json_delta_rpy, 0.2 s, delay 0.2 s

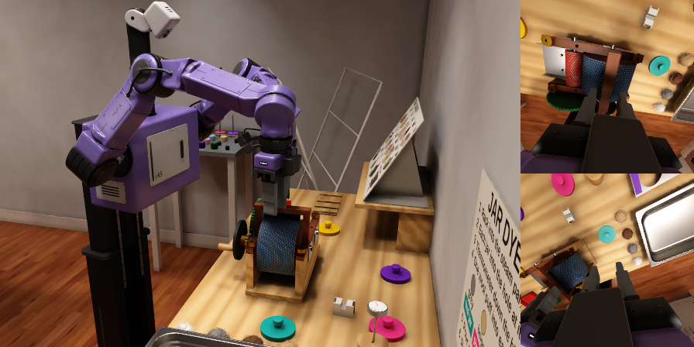R 580 -243 312, 0 0 -100, -9 -100 0, 32. L 514 -48 250, 0 0 -100, 17 -99 0, 38. Base. Camera 949 -1087 695, -41 85 -32, 90 43 0

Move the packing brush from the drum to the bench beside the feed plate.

{"left": {"position": {"x": 0.1, "y": 1.2, "z": -10.3}, "rotation": {"roll": 0.0, "pitch": 0.0, "yaw": 0.5}}}
